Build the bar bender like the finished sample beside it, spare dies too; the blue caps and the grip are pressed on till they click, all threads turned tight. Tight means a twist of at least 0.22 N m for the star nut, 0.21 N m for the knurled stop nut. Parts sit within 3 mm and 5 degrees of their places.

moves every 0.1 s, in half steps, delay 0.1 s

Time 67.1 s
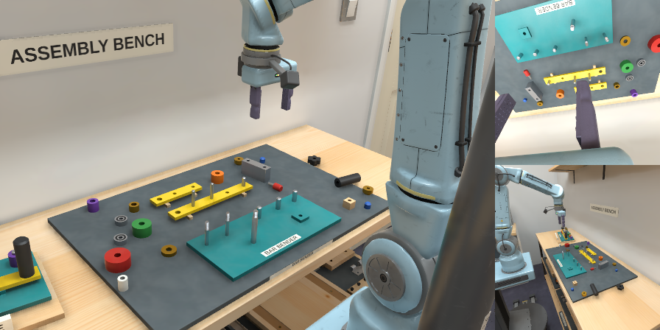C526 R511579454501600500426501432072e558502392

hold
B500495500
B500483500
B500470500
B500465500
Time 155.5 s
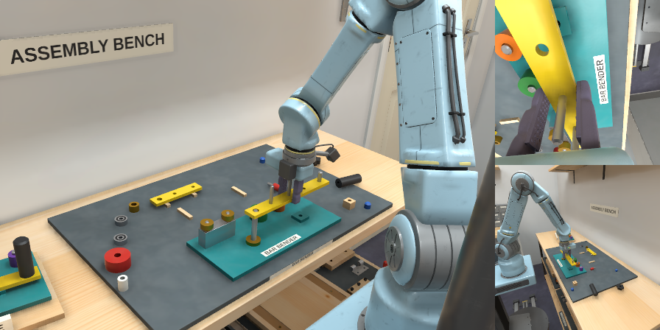C526 R535634469500600499568500427029e569514439

R500538500
R500550500
R500558500
R500544502
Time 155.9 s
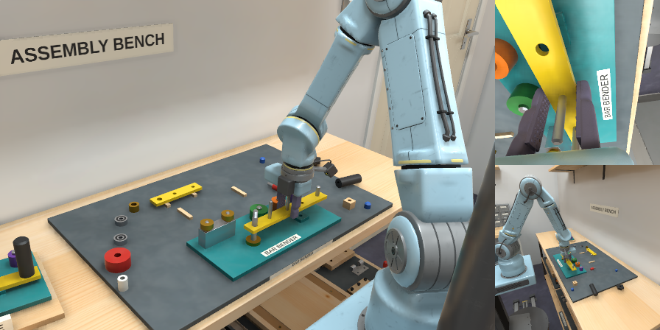C526 R535644469500600499568500427030e565518446

R502522500
R502508500
hold
hold
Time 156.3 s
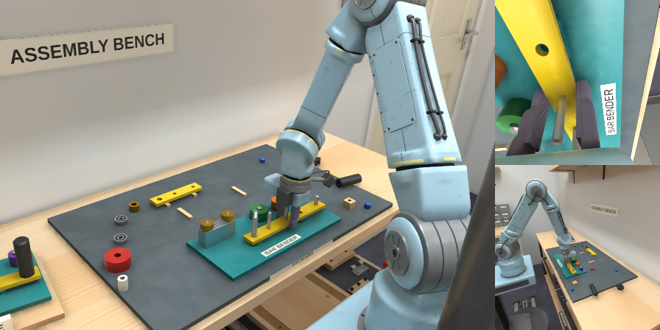C526 R535649469500600500568500427030e560522450

R500502500500500500510
R500502500500500500506
R500502500
hold
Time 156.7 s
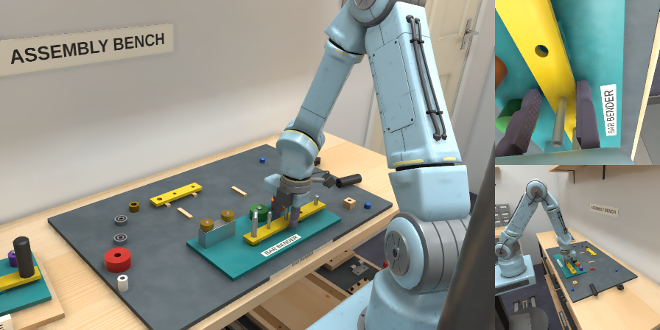C526 R535649469500600500568500427037e560522450

hold
hold
R502496499
R502478499
R500458498
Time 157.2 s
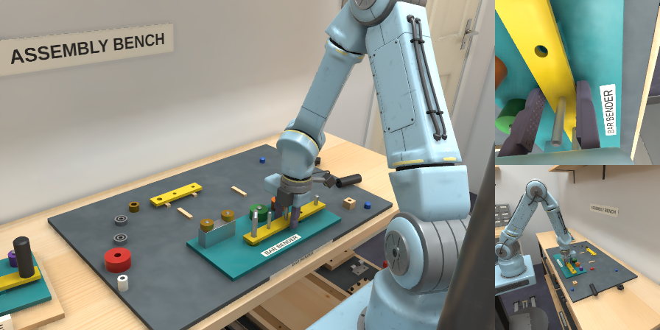C526 R535648469500600500568500427036e560522450

R500444498
R500438502
R496442524
R493454544500504500492
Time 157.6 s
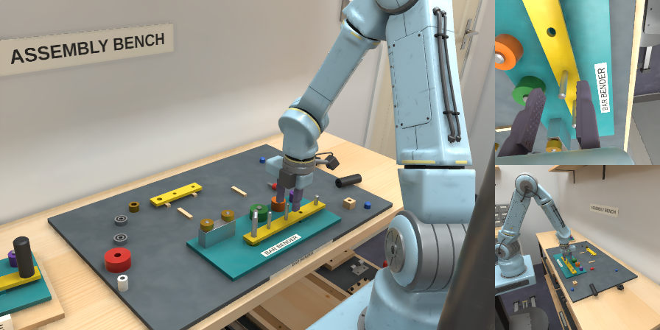C526 R535636470500600500568500427036e567516442

R494476546500526500500
R494494538500548500500
R495504536500556500500
R494508538500558500500
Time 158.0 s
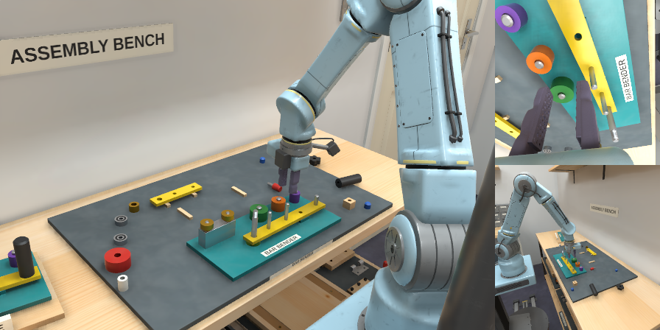C526 R534632479500600500549500413028e568516442

R494514546500558500500
R492516554500556500500
R491518560500558500500
R491518560500556500500
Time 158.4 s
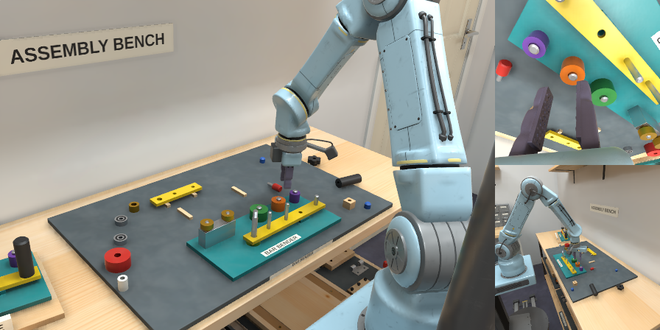C526 R532635490500600500507500400028e564520447

R491520560500556500500
R492520562500558500500
R492518562500558500500
R490518562500556500500
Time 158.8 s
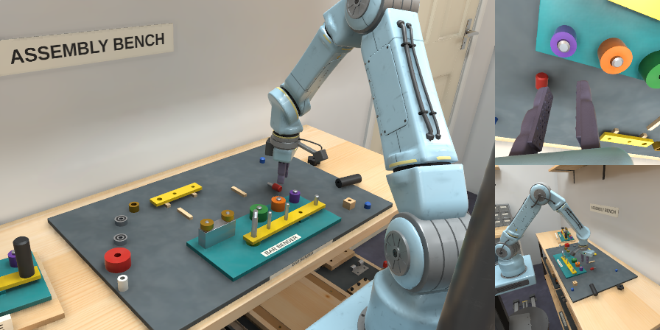C526 R531639503500600499465500406028e559526455

R492516554502550500500
R494514546502544500500
R496510530500528500500
R496506517500516500500
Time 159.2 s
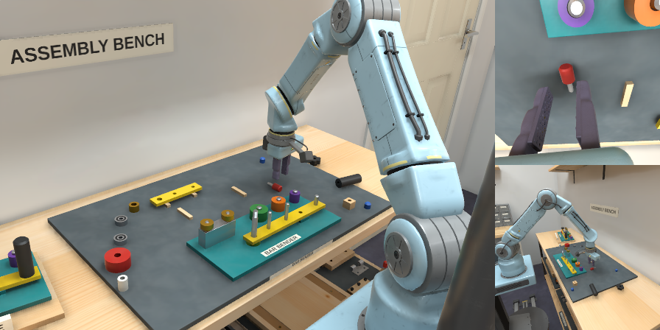C526 R529642514500600500435500424028e554533461

R498502508
R500500502500502500500
hold
hold
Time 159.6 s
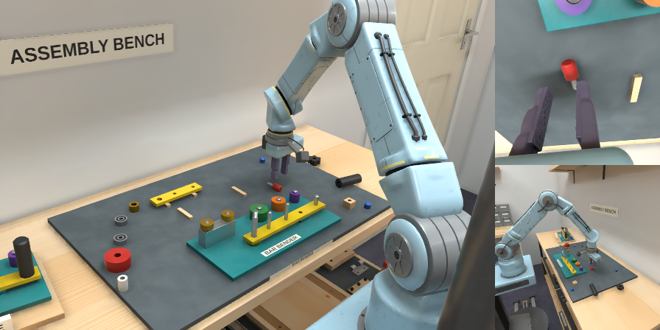C526 R529643516500600500431500428028e553534462

R501516496500498500500
R499532496500496500500
R499542498
R499540498
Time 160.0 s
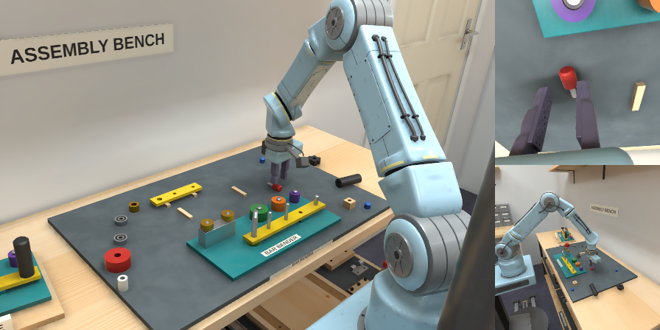C526 R529647515500600500432500427028e553536463

R500532498
R500518500500500500480
R501506502
R503502505
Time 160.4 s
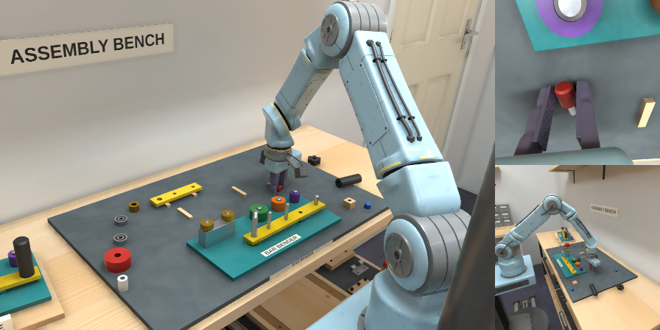C526 R529653515500600500432500427019e552540466

hold
hold
hold
R510484511
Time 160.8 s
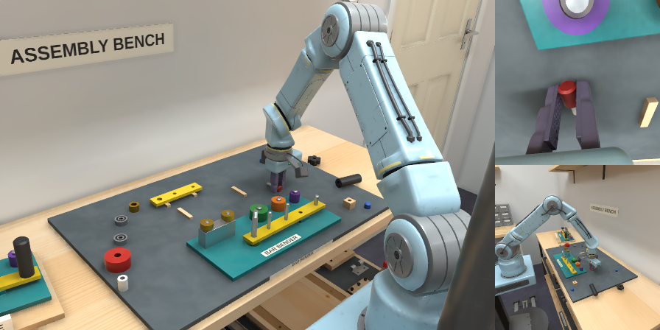C526 R529653515500600500432500426016e552540467

R522472526
R543478550
R556494570
R553504567
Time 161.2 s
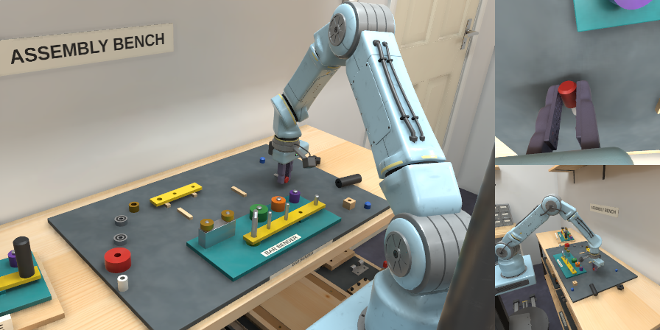C526 R535649523500600500432500426016e556540468

R538504547
R519510523
R506516508
R500514500
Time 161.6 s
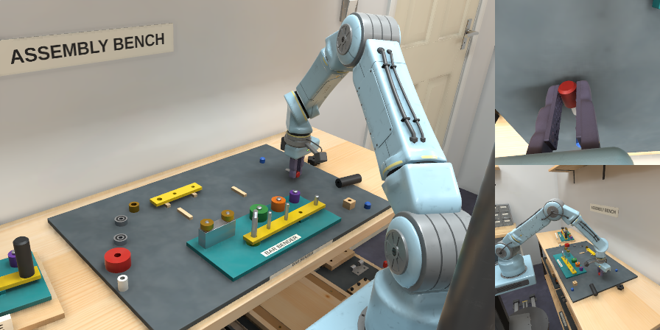C526 R543651532500600499432500426016e561545473

R498508500
hold
R500502500
hold
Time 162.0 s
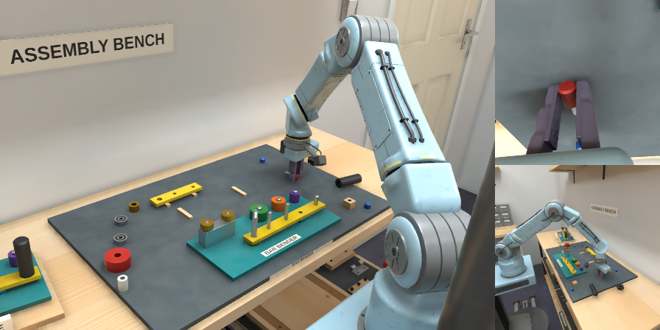C526 R542653532500600500432500426016e561547474

hold
R498500500500500500510
R500500500500500500504
R500500500
hold
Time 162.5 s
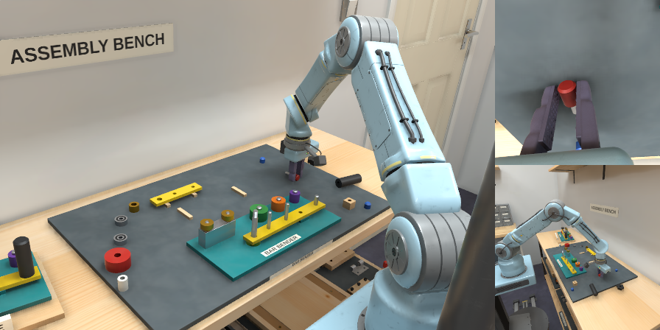C526 R542653532500600500432500426020e561547474

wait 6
R500500500500500500504
hold
R500500500500500500505
R499500498
R499488498
R499468498
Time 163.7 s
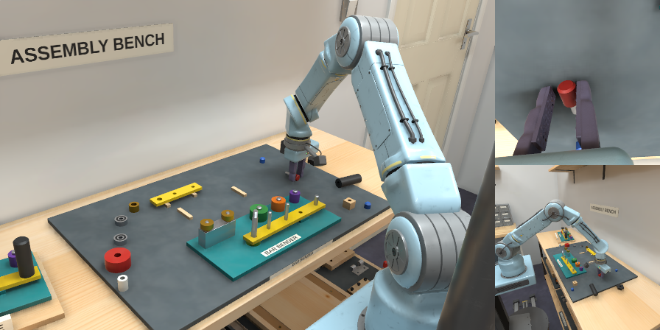C526 R542653531500600500432500426025e561546474

R500454498505500505503
R503454495512500511500
R508466494521500522500
R505484495532500535500
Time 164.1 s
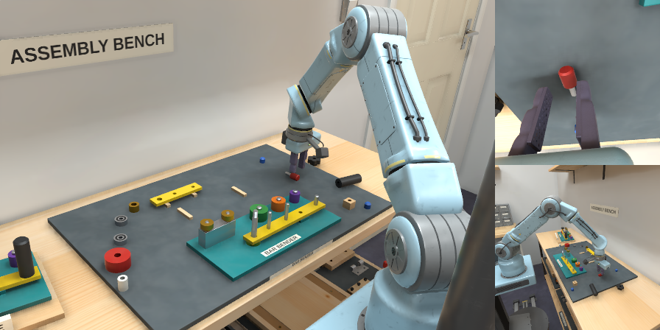C526 R542645531496600504432500427028e563540470

R507494496535500540500
R507496496534500538500
R505496495526500527500
R505500497516500517500
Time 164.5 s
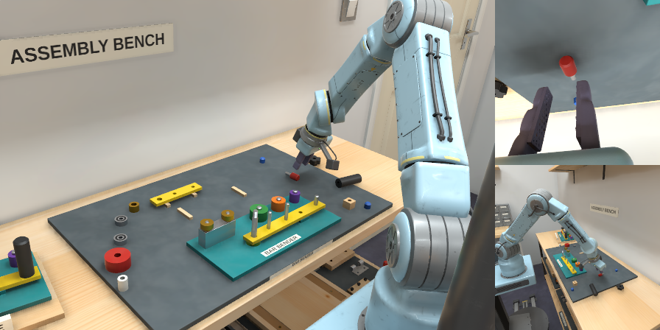C526 R543642530471592527432500426028e582535466

R502500499508500508500
hold
R500500500
hold
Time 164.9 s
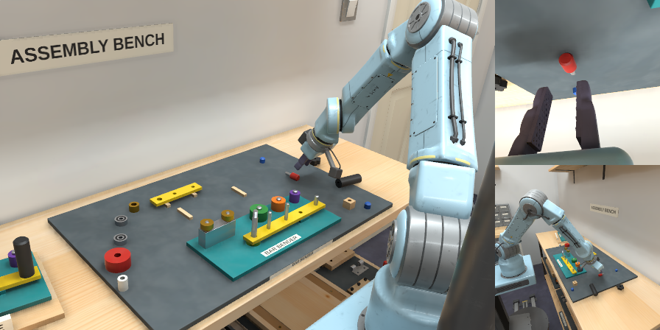C526 R544642529464587534432501426028e591536465

hold
R495516503
R490534508498500501500
R489544510
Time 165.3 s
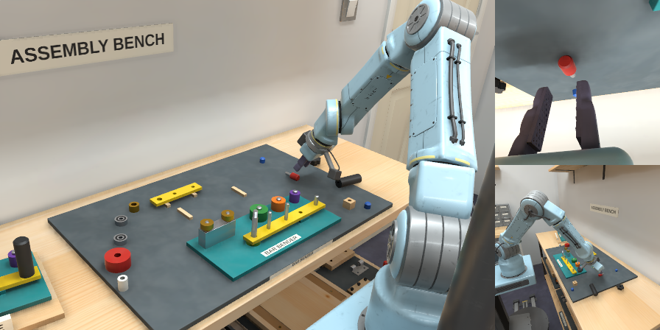C526 R543644529463587534432500426028e591537466

R492542508500500500500
R495530505
R497518503500500500480
R501506504
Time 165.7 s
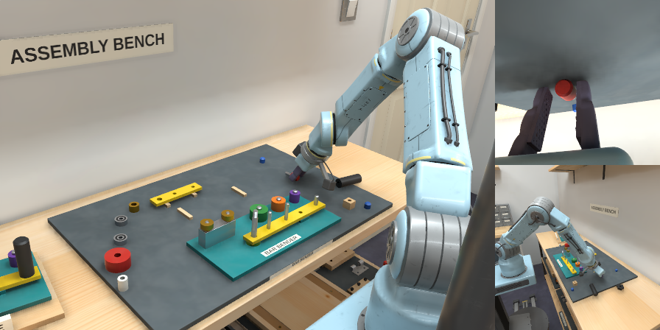C526 R542652531463587533432500426028e589543472

R503502505
hold
hold
hold
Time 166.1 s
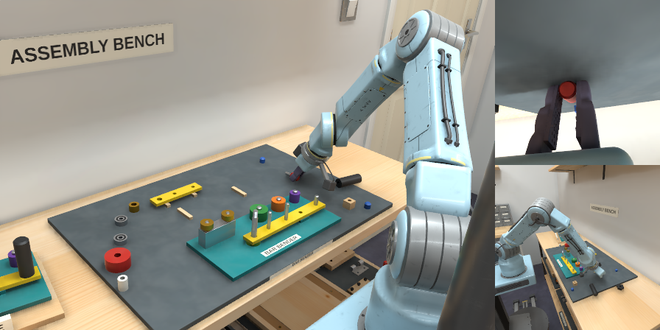C526 R542652532463587533432500426016e590544472

hold
hold
R499482487
R498464475499502498500
